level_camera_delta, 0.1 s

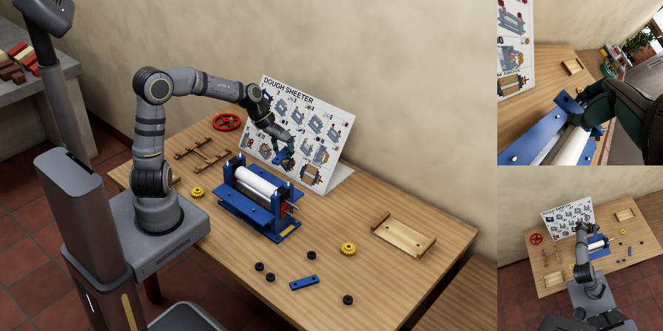R 75 987 1253, 1 100 0, 85 0 -52, 19, tips 13 23 104, 18 54 105, 3 55 105. Base. Camera 2015, -2 64 77, 100 3 0

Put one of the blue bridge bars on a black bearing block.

R424490517499515501485t501516495i499489497m500494498 B500500500
